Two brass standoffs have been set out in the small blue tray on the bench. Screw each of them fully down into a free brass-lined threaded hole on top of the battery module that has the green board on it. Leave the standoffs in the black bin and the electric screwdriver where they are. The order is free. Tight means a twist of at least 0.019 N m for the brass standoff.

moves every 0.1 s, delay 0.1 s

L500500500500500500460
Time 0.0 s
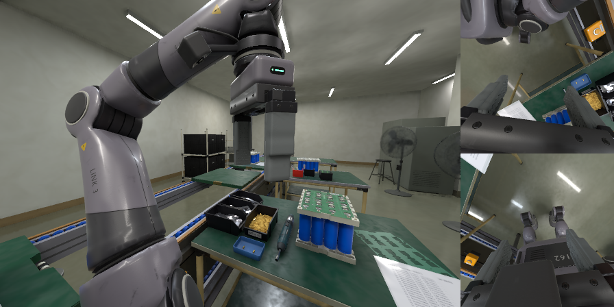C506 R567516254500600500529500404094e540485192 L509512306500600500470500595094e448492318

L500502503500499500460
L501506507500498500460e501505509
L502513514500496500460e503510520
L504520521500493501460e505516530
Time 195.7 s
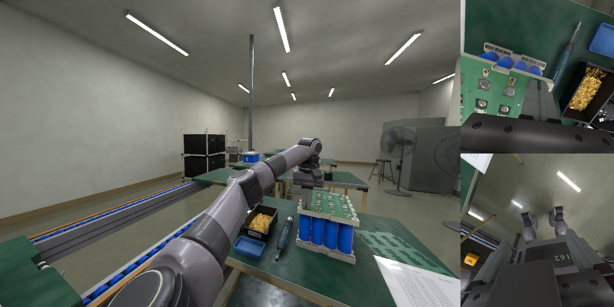C506 R567516254500600500529500404094e541485192 L569562385499600501411499546004e511534353

L500500500500532501500
L500500500500512500500
hold
hold
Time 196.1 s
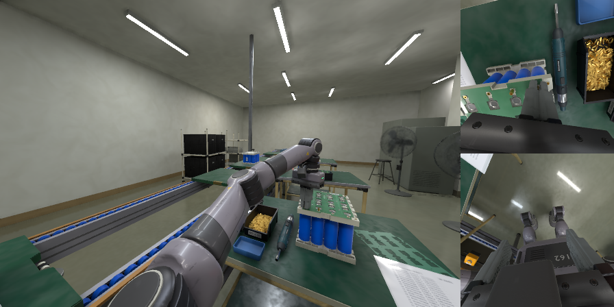C506 R567516254500600500529500404094e541485192 L569562385499600500435499576004e511534353

L500500500500500500510
L500500500500500500508
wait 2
L500500500501496500500
L500500500501477500500
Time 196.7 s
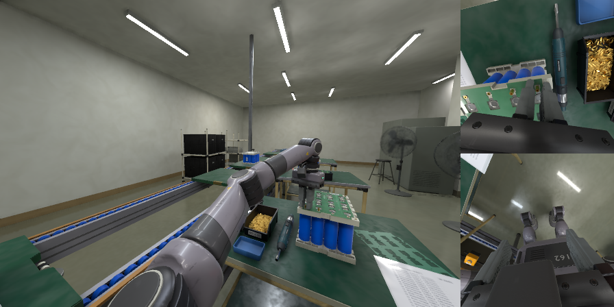C506 R567516254500600500529500404094e541485192 L569562385499600500435499576014e511534353

L500500500500458500500
L500500500500448500500
L500500500501446500500
L500500500501446500500
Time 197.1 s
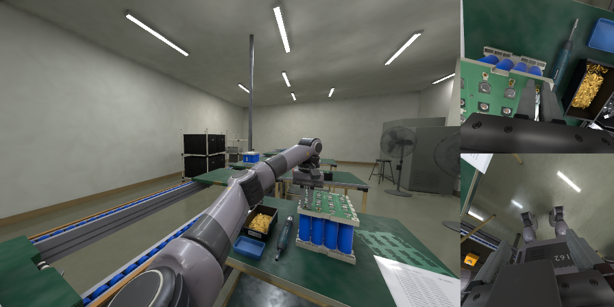C506 R567516254500600500529500404094e541485192 L569562385499600500406499533012e511534353

L500500500501446500500
L500500500501446500500
L500500500501446499500
L500500500501446499500
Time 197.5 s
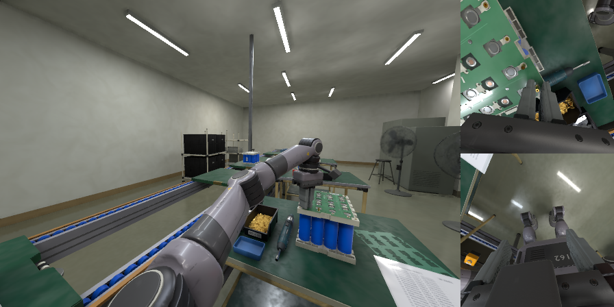C506 R567516254500600500529500404094e541485192 L569562385499600501407499464012e512534353

L500500500501445500500
L500500500500445500500
L500500500500446499500
L500500500501446500500e497497499
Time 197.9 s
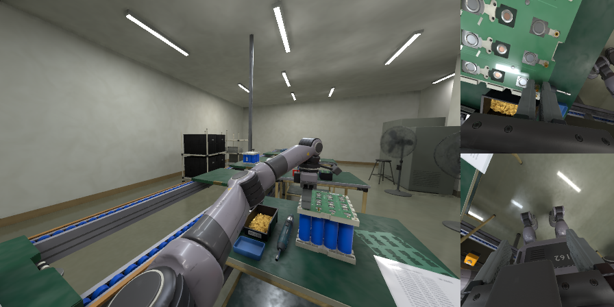C506 R567516254500600500529500404094e541485192 L569562385499600501471500404012e512535353

L500500500501446500500
L500500500501446500500
L500500500501446500500
L500500500501446500500
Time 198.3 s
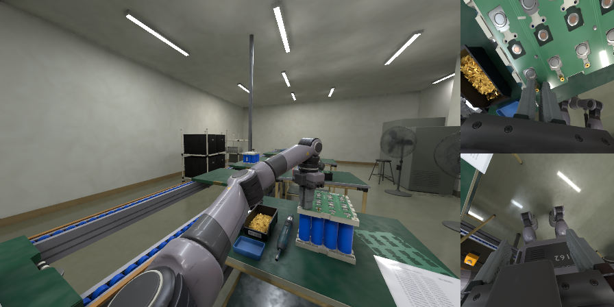C506 R567516254500600500529500404094e541485192 L569562385499600501549501413012e511534353

L500500500501446499500
L500500500501446499500
L500500500500446500500
L500500500500446500500
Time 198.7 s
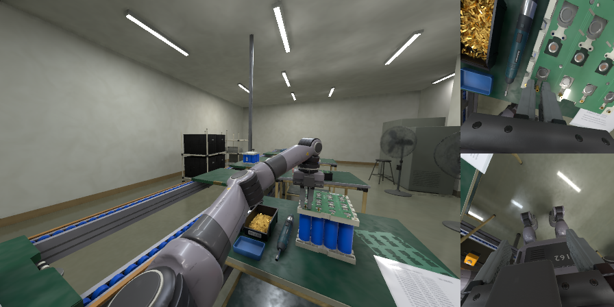C506 R567516254500600500529500404094e541485192 L569562385499600501597501474012e511534353

L500500500501446500500
L500500500501446500500
L500500500501445500500
L500500500500446500500
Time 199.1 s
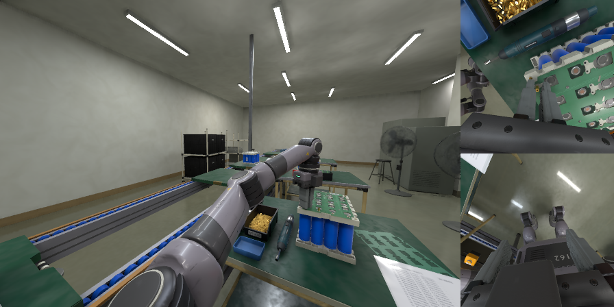C506 R567516254500600500530500404094e541485192 L569562385499600501585500552012e511535353

L500500500500450500500
L500500500501468500500
hold
L500500500500498500500
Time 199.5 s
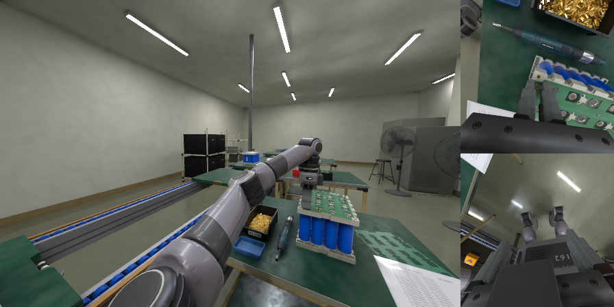C506 R567516254500600500529500404094e541485192 L569562385499600501534500594012e512535353

hold
hold
L500500500500500500488
hold
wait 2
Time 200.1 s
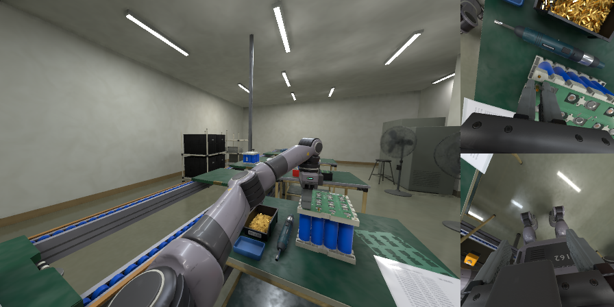C506 R567516254500600500529500404094e541485192 L569562385499600501532500595012e512535353

hold
hold
L500500500500504500500
L500500500499523500500
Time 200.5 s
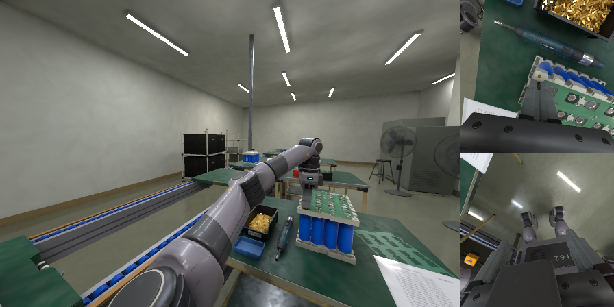C506 R567516254500600500529500404094e541485192 L569562385499600501533500594004e512535353

L500500500499543500500
L500500500500552500500
L500500500500554500500
L500500500499554500500
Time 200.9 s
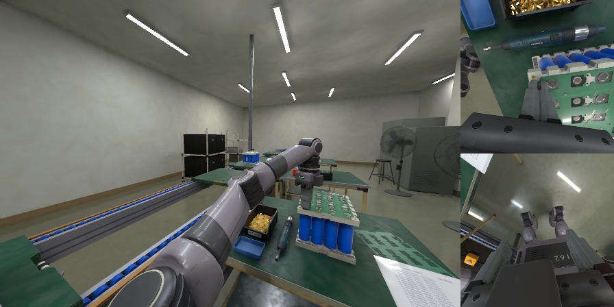C506 R567516254500600500529500404094e541485192 L569562385499600501576500565004e512535353

L500500500499554500500
L500500500499554500500
L500500500499554500500
L500500500500554500500
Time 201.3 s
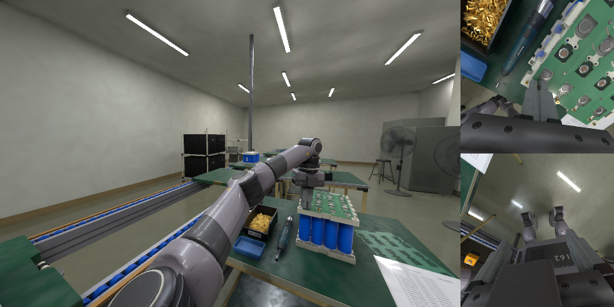C506 R567516254500600500529500404094e541485192 L569562385499600500598501481004e511535353

L500500500500554500500
L500500500499555501500
L500500500499555501500
L500500500499554500500
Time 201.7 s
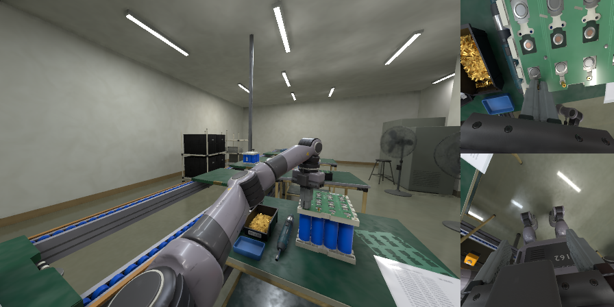C506 R567516254500600500529500404094e541485192 L569562385499600500554501416004e512535353

L500500500499554500500
L500500500500554500500
L500500500500554500500
L500500500499554500500
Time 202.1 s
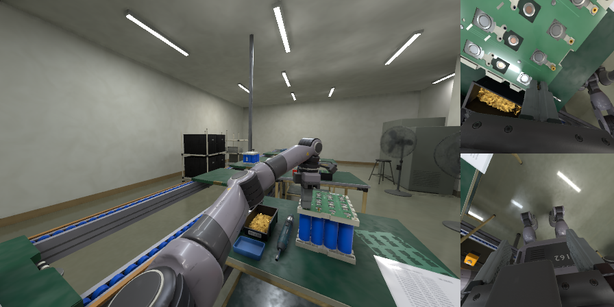C506 R567516254500600500529500404094e541485192 L569562385499600501487501401004e511535353

L500500500499554501500
L500500500499555501500
L500500500499555500500
L500500500499554500500
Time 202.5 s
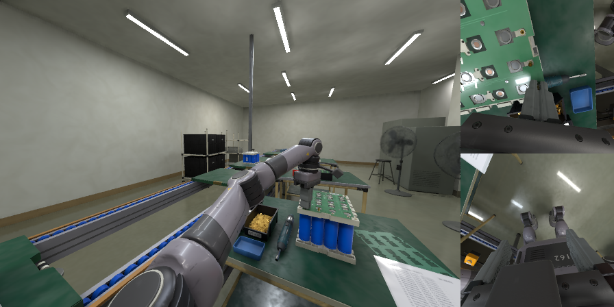C506 R567516254500600500529500404094e541485192 L569562385499600501414499449004e511534353

L500500500499554500500
L500500500499554500500
L500500500500554500500
L500500500500554500500
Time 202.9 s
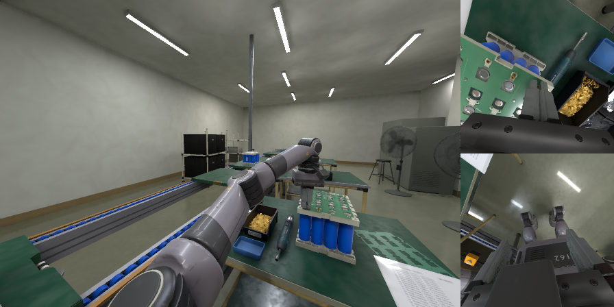C506 R567516254500600500529500404094e541485192 L569562385499600500404499527004e511534353

L500500500499551501500
L500500500499532501500
L500500500500512500500
hold
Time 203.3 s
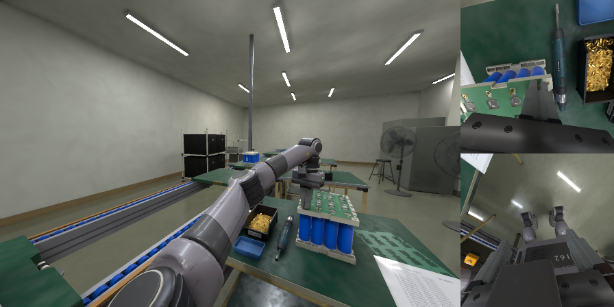C506 R567516254500600500529500404094e541485192 L569562385499600500433499575004e512534353

hold
L500500500500499500510
L500500500500500500508
hold
hold
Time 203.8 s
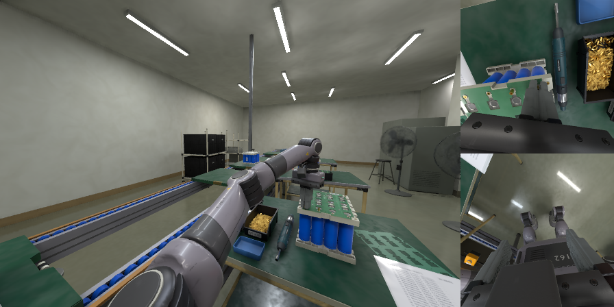C506 R567516254500600500529500404094e541485192 L569562385499600501435499576004e511534353

hold
hold
L500500500500496500500
L500500500500477500500
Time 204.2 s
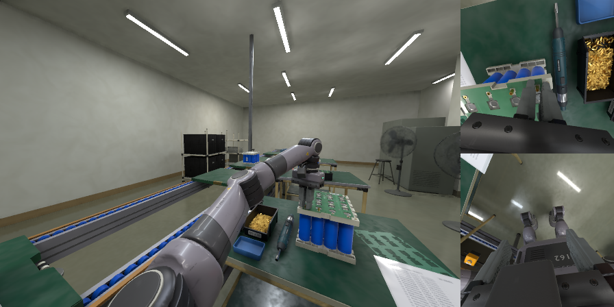C506 R567516254500600500530500404094e541485192 L569562385499600501435499576012e511534353

L500500500501457500500
L500500500501448500500e499497500
L500500500500446500500
L500499500500446500500
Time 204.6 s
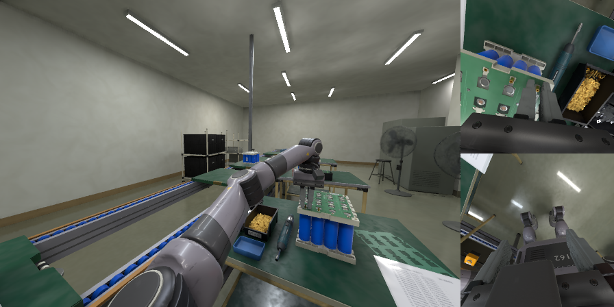C506 R567516254500600500530500404094e541485192 L569562385499600501403499523012e511534353

L500500500501446500500
L500500500501446500500
L500500500501446499500
L500500499501446499500
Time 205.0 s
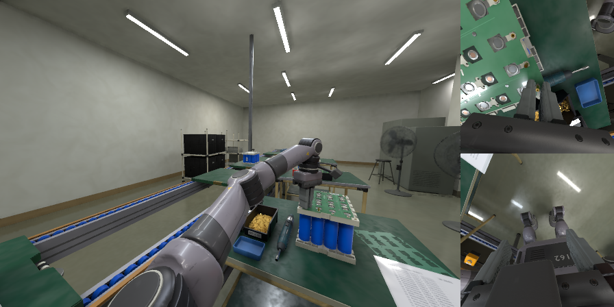C506 R567516254500600500529500404094e541485192 L569562385499600501411499455012e511534352

L500500500501446500500
L500500500500446500500
L500500500500446500500
L499500500501446500500
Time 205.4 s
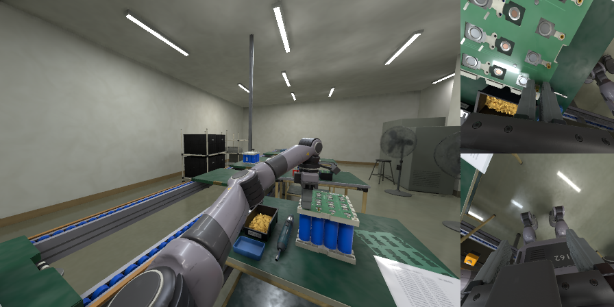C506 R567516254500600500529500404094e541485192 L569562385499600500480500402012e511534353

L500500500501446500500
L500500500501446500500
L500500500501445500500
L500500500501445500500
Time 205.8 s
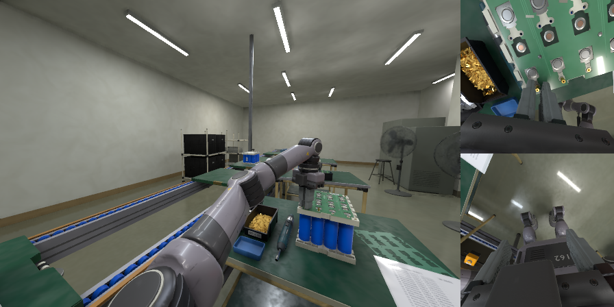C506 R567516254500600500529500404094e541485192 L569562385499600501548501412012e512535353

L500500500501446500500
L500500500501446499500
L500500500501446499500
L500500500500446500500
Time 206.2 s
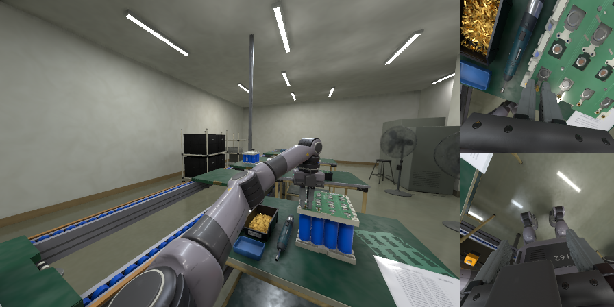C506 R567516254500600500529500404094e541485192 L569562385499600501597501475012e511535353

L500500500500446500500
L500500500501446500500e499497500
L500500500501446500500
L500500500501446500500
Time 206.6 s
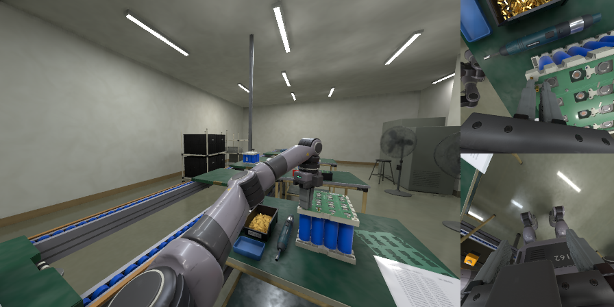C506 R567516254500600500530500404094e541485191 L569562385499600501580500560012e512535353

L500501500500449500500
L500500500500468500500
hold
L500500500500498500500
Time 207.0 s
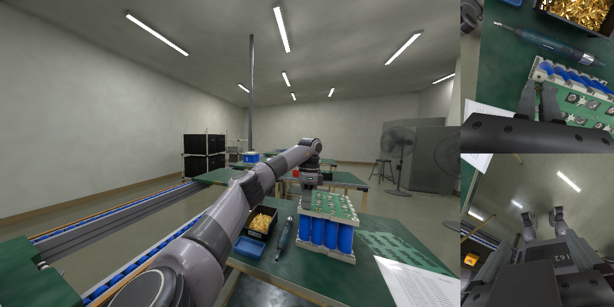C506 R567516254500600500530500404094e541485191 L569562385499600500533500594012e512535353

hold
hold
L500500500500501500488
hold
hold
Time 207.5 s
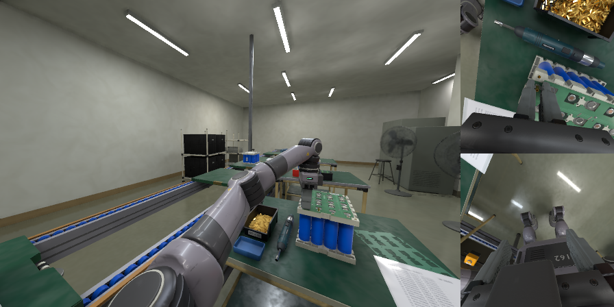C506 R567516254500600500529500404094e541485192 L569562385499600500533500594012e512535353

hold
hold
hold
L500500500500503500500
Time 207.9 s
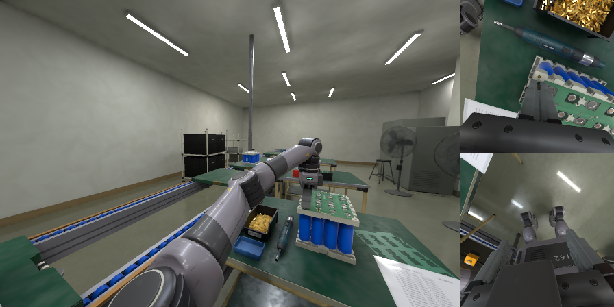C506 R567516254500600500529500404094e541485192 L569562385499600500533500594004e512535353

L500500500500522500500
L500500500500542500500
L500500500499552500500
L500500500499554500500
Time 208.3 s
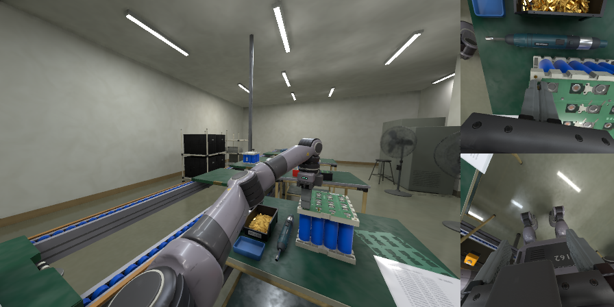C506 R567516254500600500529500404094e541485192 L569562385499600501569500573004e511535353

L500500500499554500500
L500500500499554500500
L500500500500554500500
L500500500500554500500
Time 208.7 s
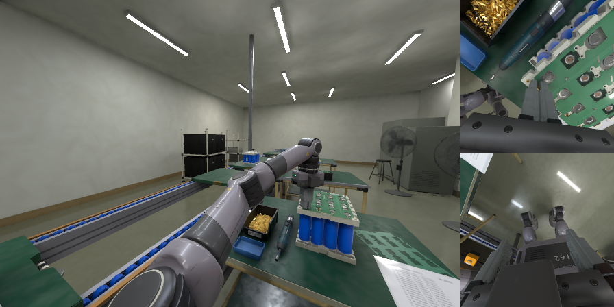C506 R567516254500600500529500404094e541485191 L569562385499600500600501501004e511535353

L500500500499554501500
L500500500499555501500
L500500500499554500500
L500500500499554500500
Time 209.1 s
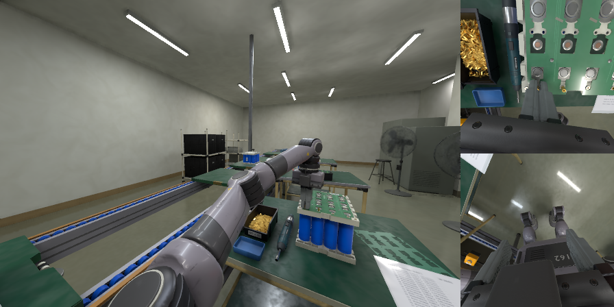C506 R567516254500600500529500404094e541485192 L569562385499600501570501428004e512535353

L500500500500554500500
L500500500500554500500
L500500500499555500500
L500500500499555501500
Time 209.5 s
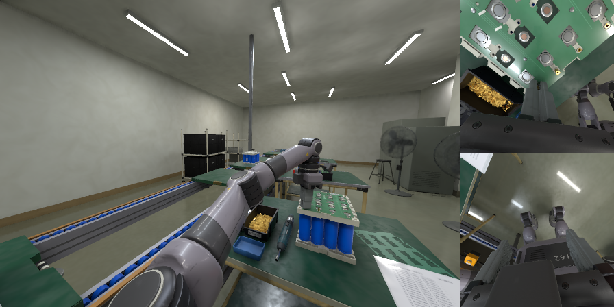C506 R567516254500600500529500404094e541485191 L569562385499600501497501400004e511535353

L500500500500554501500
L500500500499554500500
L500500500499554500500
L500499500499554500500
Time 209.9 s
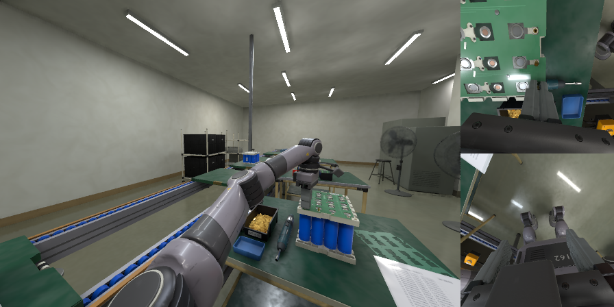C506 R567516254500600500529500404094e541485192 L569562385499600501433500426004e511535353

L500499500499554500500
L500499500500554500500
L500499500500554500500
L500499500499554500500
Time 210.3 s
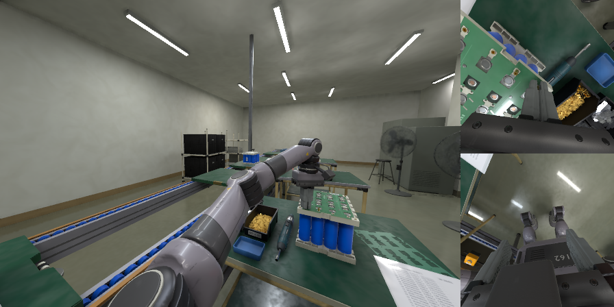C506 R567516254500600500529500404094e541485191 L569562385499600501400499507004e511535353

L500499500499555501500
L500499500500551500500
L500499500500532500500
hold
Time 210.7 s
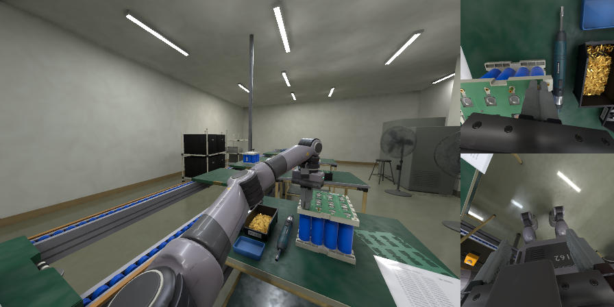C506 R567516254500600500529500404094e541485191 L569562385499600501431499573004e511534353

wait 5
L500498500
hold
hold
L500498500500500500510
L500498500500500500508
hold
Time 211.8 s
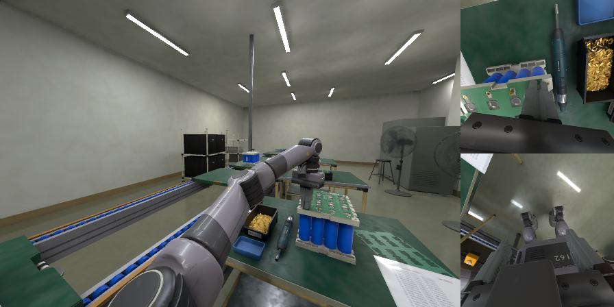C506 R567516254500600500529500404094e541485191 L569562385499600500434499575004e511534353

hold
hold
hold
L500501500501488500500
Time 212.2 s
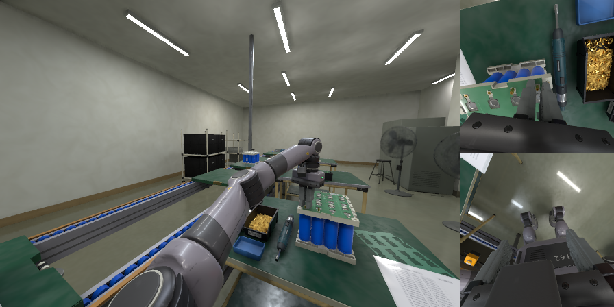C506 R567516254500600500530500404094e541485192 L569562385499600500434499575012e512534352

L500501500501467500500
L500500500501452500500
L500500500500447500500
L500500500500446499500
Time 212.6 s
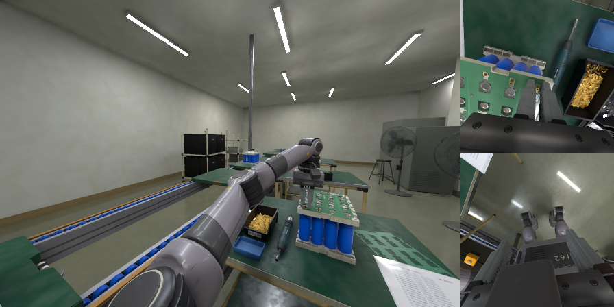C506 R567516254500600500529500404094e541485191 L569562385499600501409498542012e512534353

L500500500501446500500e497498499
L500501500501446500500
L500500500501446500500
L500500500501446500500
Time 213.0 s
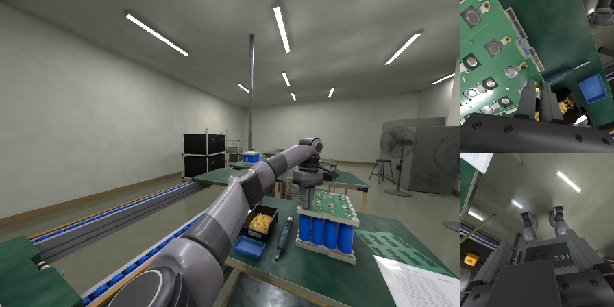C506 R567516254500600500529500404094e541485192 L569562385499600501407499464012e511534353

L500500500501445499500
L500500500501446499500
L500500500500446500500
L500500500500446500500
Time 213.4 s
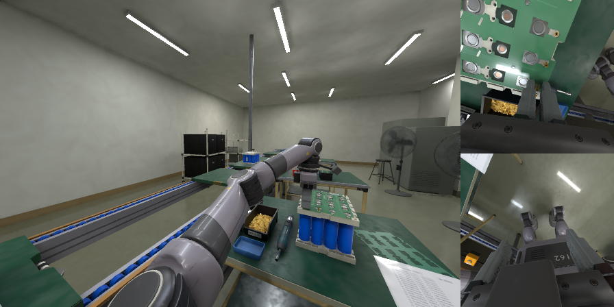C506 R567516254500600500529500404094e541485192 L569562385499600501470501404012e511534353

L500500500501446500500
L500500500501446500500
L500500500501446500500
L500500500501445500500
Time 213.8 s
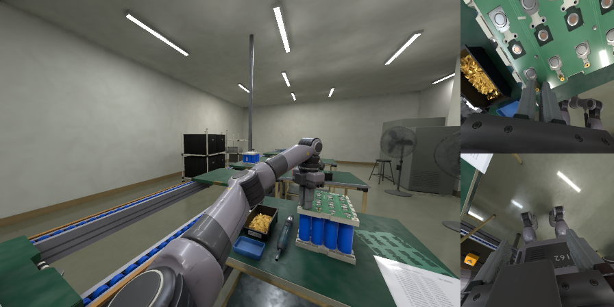C506 R567516254500600500530500404094e541485192 L569562385499600500539501408012e512534352

L500500500501445500500
L500500500501446500500
L500500500501446499500
L500500500501446499500
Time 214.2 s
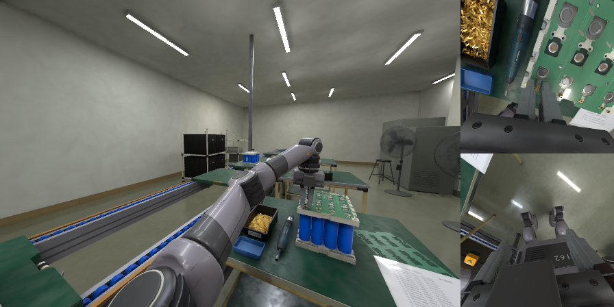C506 R567516254500600500529500404094e541485192 L569562385499600501597501475012e512535352

L500500500500446500500
L500500500500446500500
L500500500501446500500
L499500500501446500500
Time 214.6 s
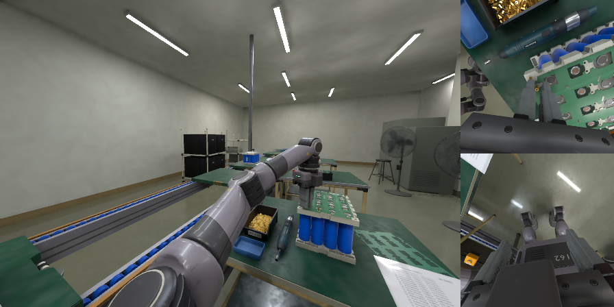C506 R567516254500600500529500404094e541485192 L569562385499600500590501543012e512535353

L500500500501446500500
L500500500500458500500e498497499
L500500500500479500500
hold
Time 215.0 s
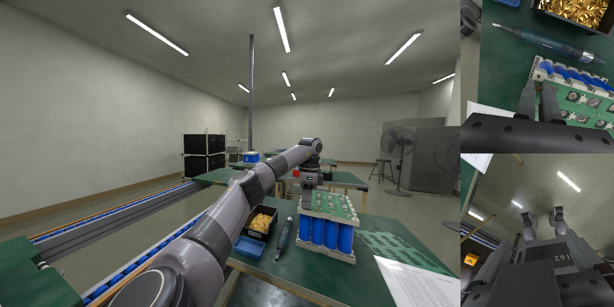C506 R567516254500600500529500404094e541485192 L569562385499600501534500594012e512535353

hold
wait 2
L500501499
hold
hold
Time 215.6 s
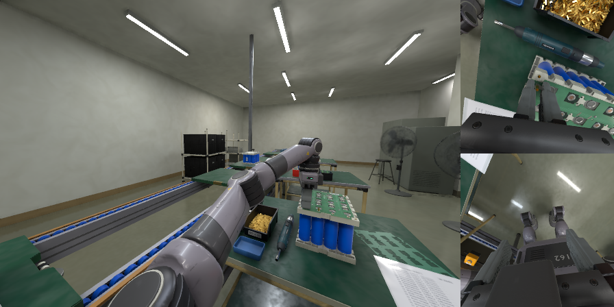C506 R567516254500600500529500404094e541485192 L569562385499600501533500594012e511535353

hold
L500500500500500500488
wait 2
L500500500
hold
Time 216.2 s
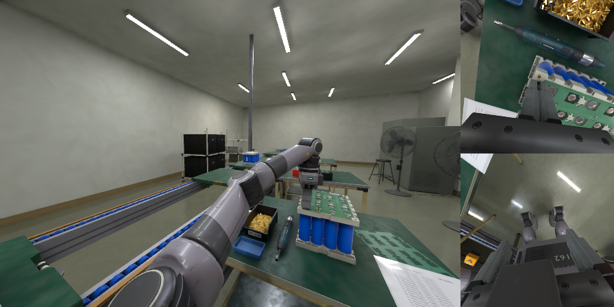C506 R567516254500600500529500404094e541485191 L569562385499600501533500594004e511535353

hold
L500500500500512500500
L500500500499533500500
L500500500499548500500
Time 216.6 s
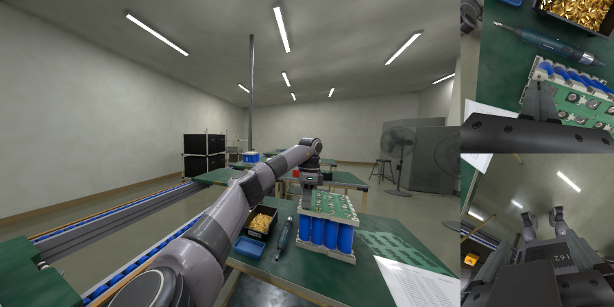C506 R567516254500600500529500404094e541485192 L569562385499600501539500592004e512535353

L500500500500553500500
L500500500500554500500
L500500500499555500500
L500500500499555500500
